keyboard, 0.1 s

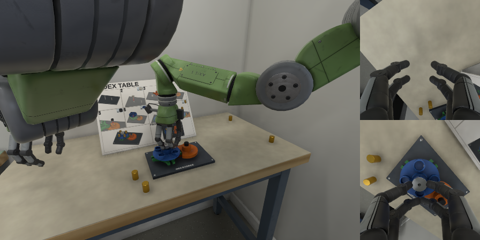R -44 297 515, 0 100 0, 40 0 91, 25, tips 18 -21 146, 18 20 146, -18 6 140, -18 -5 140. L -404 261 410, 0 100 0, 14 0 99, 43, tips 18 30 146, 18 -30 146, -18 -30 146, -18 30 146. Base. Camera 1183, -1 37 93, 100 3 0

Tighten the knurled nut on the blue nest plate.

R> a2 f1 s4 e12 x15 thumb 0 3 0 index 0 -2 -1 middle 0 -1 0 ring 0 1 0
